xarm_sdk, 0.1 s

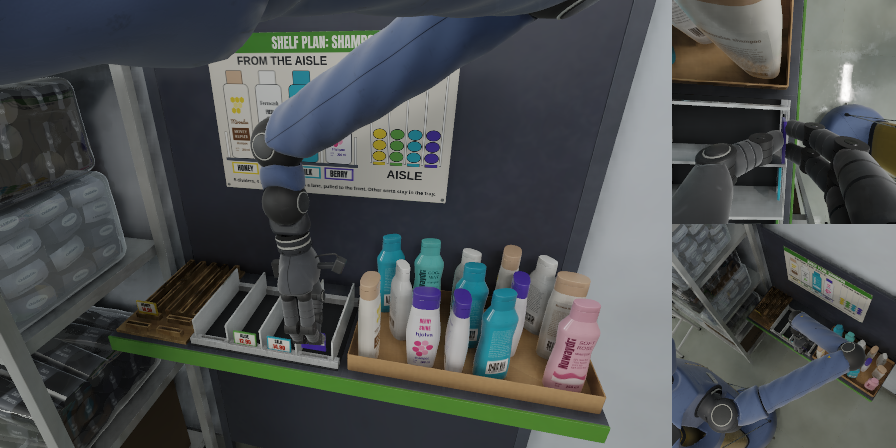R 625 -218 80, -4 -14 -99, -100 1 3, 0, tips 0 -11 175, 15 10 177, -15 9 178. Base. Camera 59 -416 605, 87 23 -45, 24 -97 -2
arm.set_servo_cartesian([625.3, -218.0, 80.3, 178.0, -8.2, -90.1])
arm.set_gripper_position(0)
arm.move_thumb(0.0, -10.5, 175.3)
arm.move_index(15.2, 9.5, 177.1)
arm.move_middle(-15.2, 9.3, 177.8)
base.move(0.0, 0.0, 0.0)

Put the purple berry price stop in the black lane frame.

arm.set_servo_cartesian([625.0, -219.1, 76.8, 178.0, -8.2, -90.1])
arm.move_thumb(0.0, 14.5, 162.2)
arm.move_index(15.2, -11.4, 167.1)
arm.move_middle(-15.2, -13.1, 166.3)
